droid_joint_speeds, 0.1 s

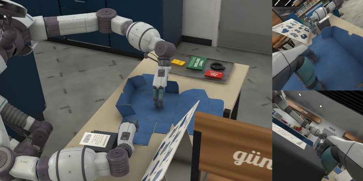R joints 89 49 -48 71 144 -75 -84, 809 -247 41, 4 70 -71, 3 71 70, 37, tips 21 26 154, 30 83 155, 6 83 155. L joints 125 31 -93 69 121 -63 -57, 881 67 22, 0 -1 -100, -6 100 -1, 90, tips 21 -1 153, 29 -112 154, 5 -111 154. Torso joints 278. Base. Camera 1119 -1366 1084, -20 80 -57, 98 21 -4

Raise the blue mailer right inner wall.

[0.04, -0.01, 0.05, 0.04, -0.04, 0.00, 0.10, 0.79, 0.000, 0.000, 0.000, 0.000, 0.000, 0.000, 0.000, 0.000, 0.000, 0.00, 0.01, 0.00, 0.01, 0.00, 0.00, 0.01, 0.25, 0.000, 0.000, 0.000, 0.000, 0.000, 0.000, 0.000, 0.000, 0.000, 0.001, 0.000, 0.000, 0.00]
